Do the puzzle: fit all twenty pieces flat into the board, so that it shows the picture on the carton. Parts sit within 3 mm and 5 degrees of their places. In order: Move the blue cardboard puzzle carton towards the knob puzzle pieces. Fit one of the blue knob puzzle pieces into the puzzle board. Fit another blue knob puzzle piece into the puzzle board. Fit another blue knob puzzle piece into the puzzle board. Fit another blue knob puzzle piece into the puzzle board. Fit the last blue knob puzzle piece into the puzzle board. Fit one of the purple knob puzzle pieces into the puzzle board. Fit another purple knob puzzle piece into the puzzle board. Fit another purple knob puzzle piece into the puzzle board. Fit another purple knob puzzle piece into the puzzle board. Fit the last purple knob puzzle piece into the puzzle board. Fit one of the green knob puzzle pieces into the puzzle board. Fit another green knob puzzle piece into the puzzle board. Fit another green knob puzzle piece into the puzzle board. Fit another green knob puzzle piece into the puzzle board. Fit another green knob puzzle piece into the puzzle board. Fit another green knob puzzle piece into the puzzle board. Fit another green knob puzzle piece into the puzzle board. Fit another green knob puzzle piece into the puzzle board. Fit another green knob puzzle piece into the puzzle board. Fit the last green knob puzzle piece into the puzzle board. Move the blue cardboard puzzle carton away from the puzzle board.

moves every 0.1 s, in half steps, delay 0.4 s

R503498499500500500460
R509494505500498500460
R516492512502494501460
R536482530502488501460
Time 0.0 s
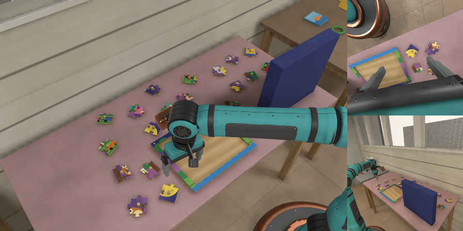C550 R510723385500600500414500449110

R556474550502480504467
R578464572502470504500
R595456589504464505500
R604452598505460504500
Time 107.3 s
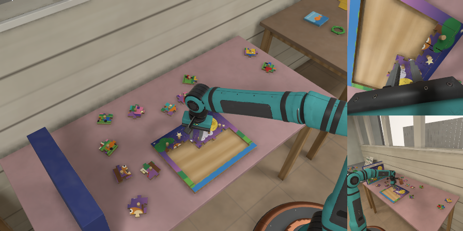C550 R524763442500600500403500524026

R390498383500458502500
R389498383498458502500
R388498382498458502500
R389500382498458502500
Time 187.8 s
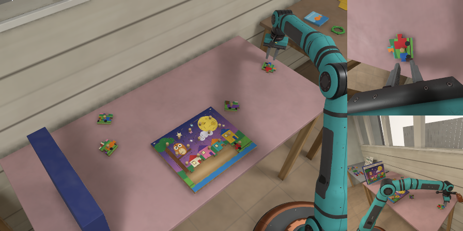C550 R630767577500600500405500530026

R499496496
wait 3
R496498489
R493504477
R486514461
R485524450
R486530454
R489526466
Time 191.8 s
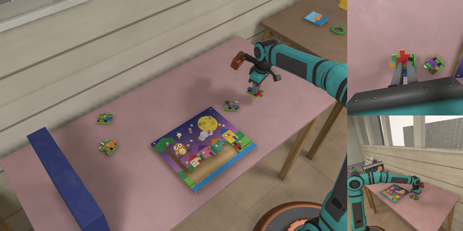C550 R596760506501600500441501420011

R435496369498428501500
R436496371498426502500
R436498370498426502500
R436498371498426502500
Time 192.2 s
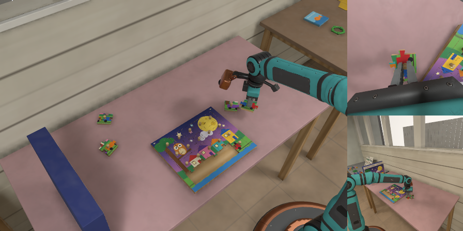C550 R586760485500600501479501402011

R435500371498428500500
R437502371498428499500
R438508376499430502500
R448522391499440502500
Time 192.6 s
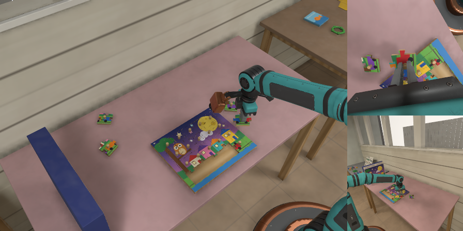C550 R575760463500600501521500402011

R458534414499454502500
R475542445497470500500
R486538471
R494526489
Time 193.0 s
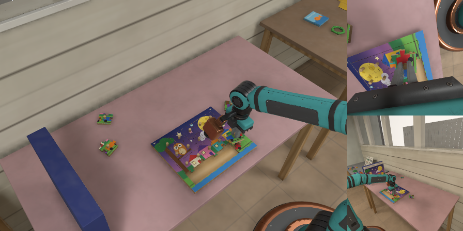C550 R565761443501600501558500418011

R499512496
hold
hold
hold
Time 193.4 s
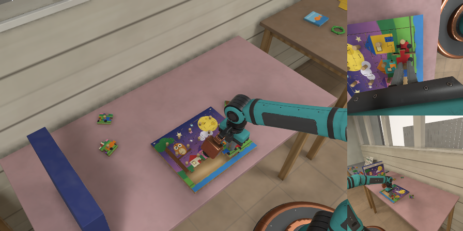C550 R560767434500600500571500430011

hold
hold
R503498500
hold
hold
R503498500
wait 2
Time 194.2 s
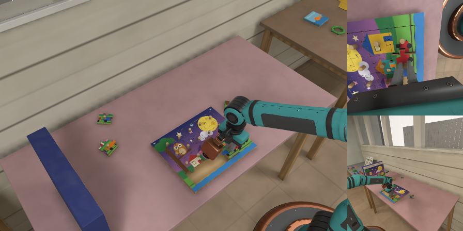C550 R560768434500600500571500430011

hold
R501500499
R501502499500498500500
R501506499
R501510499
R501512499
R501512499
R501512499
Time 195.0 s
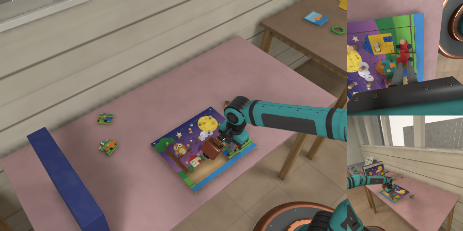C550 R561769434500600500571500430011

R501510499
hold
hold
R501498499
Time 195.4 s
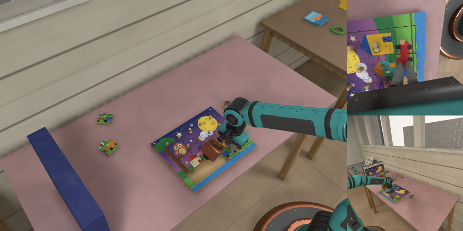C550 R561771434500600500572500430011

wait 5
R501498499501500501515
hold
hold
hold
R500492500
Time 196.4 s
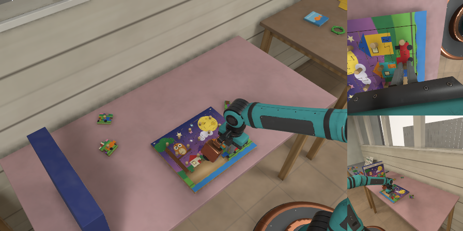C550 R561772434500600500572500430011

R500480500
R489462503
R472446508500502500500
R440444516
R406454527500504500500
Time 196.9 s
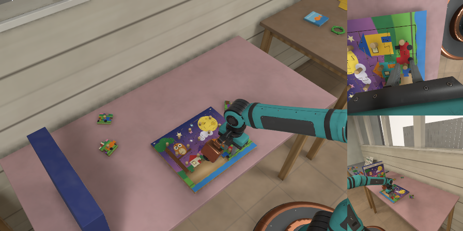C550 R561772434500600500572500430026

R377470534500506500500
R357484541500506500500
R349492542500506500500
R346496541500506500500
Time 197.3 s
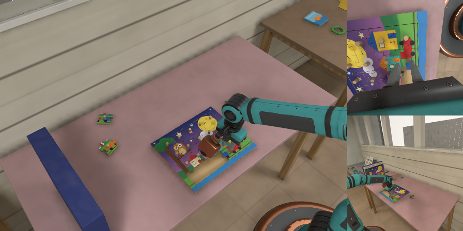C550 R557765435500600500571500430026

R347496542499506501500
R346498542500508503500
R346498543
R346498542501506501500
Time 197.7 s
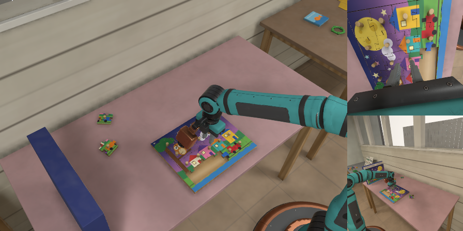C550 R535761441500600500569500428026

R348498542502506501500
R347498542502506501500
R347498543500508503500
R346498544499506502500
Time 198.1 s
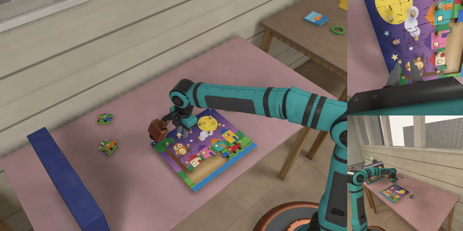C550 R509761448500600500566500425026

R348496544499506502500
R348498543502506501500
R349498544502506501500
R347498544502506501500
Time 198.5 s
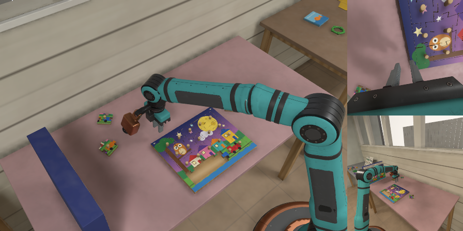C550 R484761455500600500563500423026

R347500543500506503500
R346504543500506503500
R357510540500506500500
R373520537500506500500
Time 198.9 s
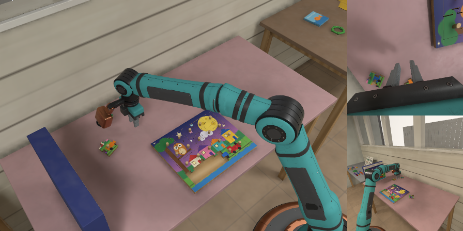C550 R458761462501600500560500420026

R402526529
R433526520
R463518511502502501500
R485508504
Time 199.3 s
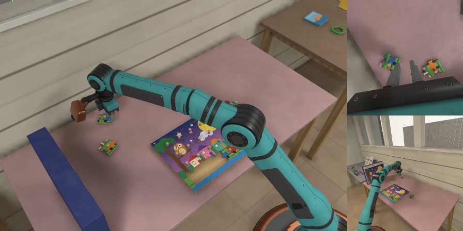C550 R433762469500600500558500418026

hold
hold
hold
hold
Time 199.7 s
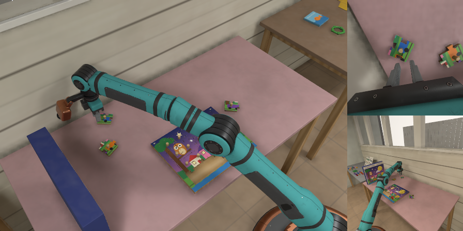C550 R419766473501600500556499417026

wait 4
R511498505
R521502512
R538514523
R547526527
R544530524
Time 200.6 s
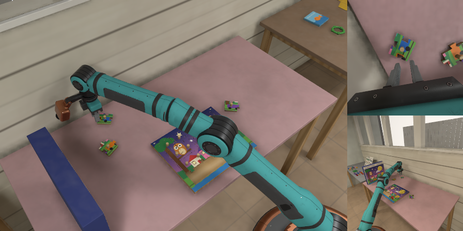C550 R418767474500600500555500417026

R534524518
R518516509
hold
hold
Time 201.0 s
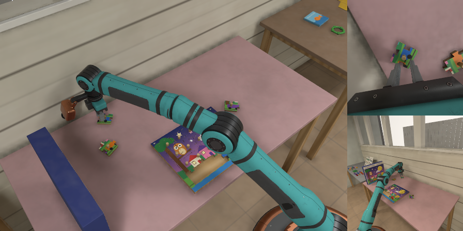C550 R423770477500600500555500417026

R503496499499500502474
hold
hold
R503496499500500500500
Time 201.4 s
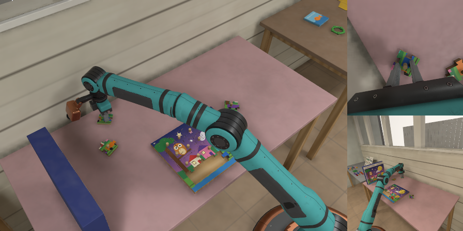C550 R426773479500600500555500417026

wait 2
R504482498
R507466497
R520444492500498500500
R538430482500494500500
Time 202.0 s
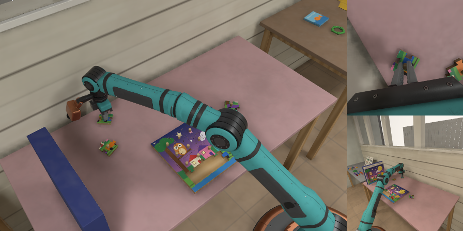C550 R426773479500600500555500417010

R572434468500488500500
R604448454500482500500
R632466441500478500500
R646480435500476500500
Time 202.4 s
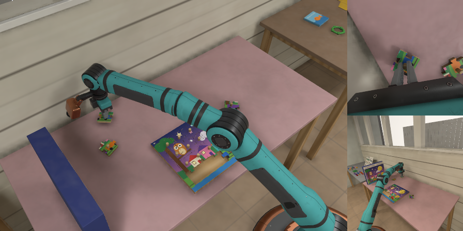C550 R428768479500600500556500417010

R653490431500476500500
R657494432500476500500
R657494430500476500500
R658494432499476499500
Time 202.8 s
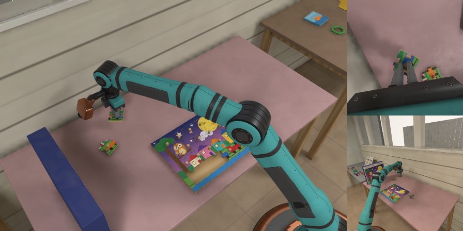C550 R444761471500600500564500423010

R656494430499476499500
R656496430499474498500
R656496429499474498500
R657496429500474500500
